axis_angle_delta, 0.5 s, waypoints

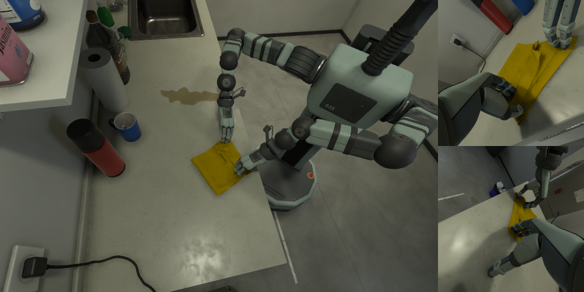R 370 -343 11, 12 -9 -99, 69 72 2, 81, tips 12 -10 103, 17 88 104, 3 91 105, -11 91 103. L 470 -194 16, 9 -6 -99, -82 56 -11, 30, tips 13 -18 104, 17 -61 106, 3 -61 105, -11 -61 102. Camera 822 -136 755, -44 -22 -87, -55 83 7

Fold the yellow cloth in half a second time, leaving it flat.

right position: -0.3 -0.5 -0.2; rotation: -0.53 0.82 -0.21 0.7; gripper: 6.9; thumb: 0.0 0.0 0.0; index: 0.0 -0.8 0.2; middle: 0.0 -0.6 0.1; ring: 0.0 0.0 0.0
left position: 0.0 0.0 -0.2; rotation: 0.72 -0.64 -0.27 0.1; gripper: 3.1; thumb: -0.1 0.0 0.0; middle: 0.0 0.0 0.0; ring: 0.0 0.0 0.0
